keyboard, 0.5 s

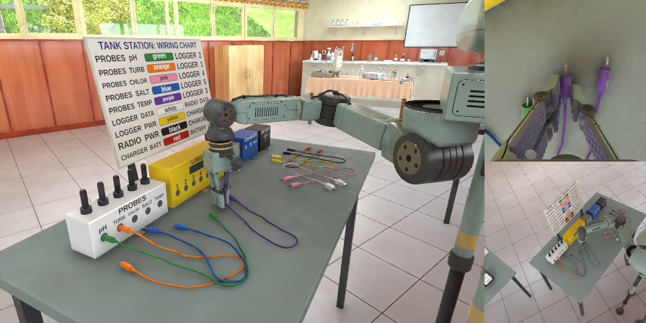R -58 410 831, 0 100 0, 77 0 63, 12. Base. Camera 436, 0 34 94, 100 0 0

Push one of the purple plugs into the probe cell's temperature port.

> a18 r53 s31 q6 x12
